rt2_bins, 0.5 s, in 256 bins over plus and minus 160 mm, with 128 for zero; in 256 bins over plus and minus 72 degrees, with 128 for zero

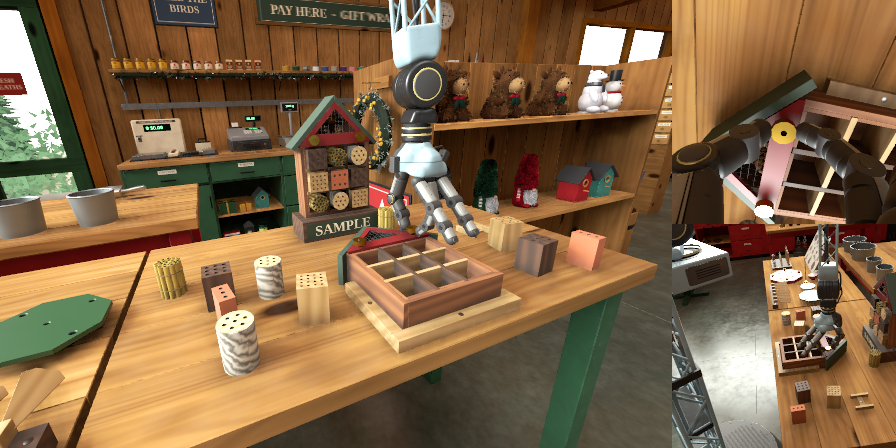R 507 -231 94, 0 0 -100, -92 39 0, 23, tips 0 -24 176, 30 125 157, 0 22 178, -30 125 157. Base. Camera 272 388 325, 55 -77 -33, -82 -57 -5

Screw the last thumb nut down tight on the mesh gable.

0 128 128 128 128 128 38 247 128 138 124 128 119 136 128 114 122 128 117 136 128 128 128
